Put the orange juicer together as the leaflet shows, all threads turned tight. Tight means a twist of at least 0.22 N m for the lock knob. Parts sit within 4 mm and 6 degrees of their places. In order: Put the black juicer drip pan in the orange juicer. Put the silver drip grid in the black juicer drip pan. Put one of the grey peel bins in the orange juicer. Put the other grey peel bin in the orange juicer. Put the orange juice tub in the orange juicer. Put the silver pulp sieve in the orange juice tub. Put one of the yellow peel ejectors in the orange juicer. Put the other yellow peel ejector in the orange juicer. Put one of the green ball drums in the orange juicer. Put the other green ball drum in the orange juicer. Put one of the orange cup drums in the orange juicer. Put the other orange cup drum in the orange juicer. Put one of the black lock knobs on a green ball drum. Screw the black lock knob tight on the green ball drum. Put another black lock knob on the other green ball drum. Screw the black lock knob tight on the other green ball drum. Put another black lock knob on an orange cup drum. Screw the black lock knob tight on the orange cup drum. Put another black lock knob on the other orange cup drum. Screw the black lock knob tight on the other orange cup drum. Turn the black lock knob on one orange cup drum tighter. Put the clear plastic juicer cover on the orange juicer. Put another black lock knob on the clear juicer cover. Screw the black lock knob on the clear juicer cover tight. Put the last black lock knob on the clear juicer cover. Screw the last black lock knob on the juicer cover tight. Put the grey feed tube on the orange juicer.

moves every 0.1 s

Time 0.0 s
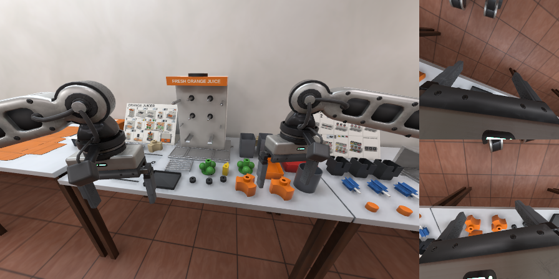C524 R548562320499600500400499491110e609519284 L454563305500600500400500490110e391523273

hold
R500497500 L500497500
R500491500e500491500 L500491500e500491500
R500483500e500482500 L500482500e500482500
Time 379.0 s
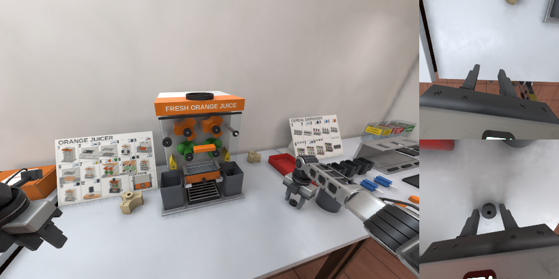C524 R595631362500600500550500414045e593567291 L409587296499599515600500509042e371532227

R501500500500500500460
R501500500500500500460
R500500500500500500467
hold
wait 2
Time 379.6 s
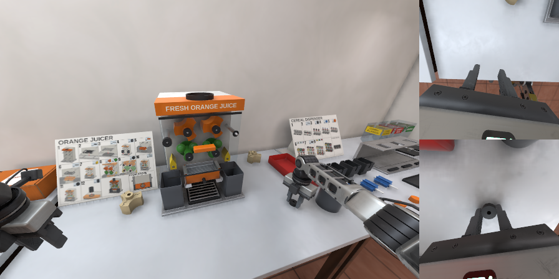C524 R595631362500600500550500414031e593567291 L409587296499599515600500509042e371532227

R499483500501499500500
R497465501502497501500
R489458501507491502500 L500500500500499500500
R480460501513483503500
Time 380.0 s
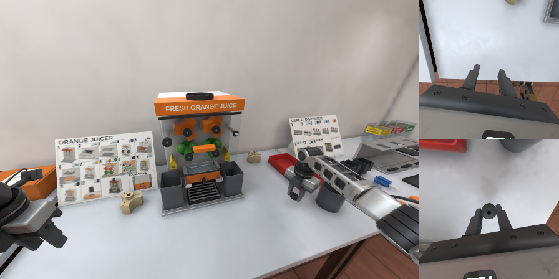C524 R593619363499600505556505417031e599565288 L409587296499599515600500510042e371532227

R474465501518477502500 L500500500
R470469501520474501500
R468471501521473499500
R468470501522474497500
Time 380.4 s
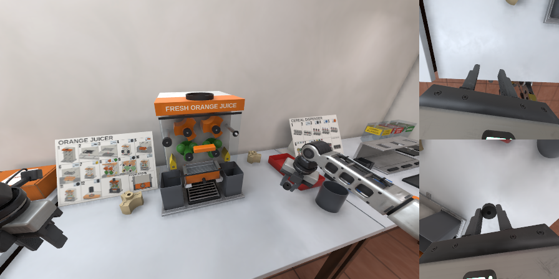C524 R581605363492594532581525447031e609564279 L409587296499599515599500510042e371532227

R469469502523475495500
R469469501524475493500
R469469501524477491500
R469469501524478490500
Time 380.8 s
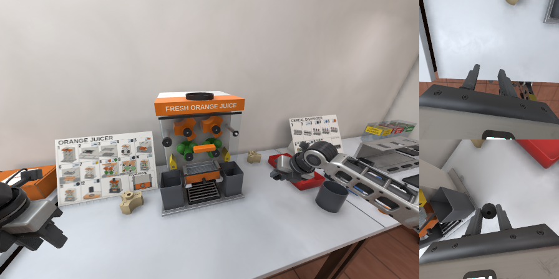C524 R567591363485579559596526490031e614563272 L409587296499599515599500510042e371532227

R469469501524480488500
R470468500525481486500
R470467500526483485500
R470467500526484484500
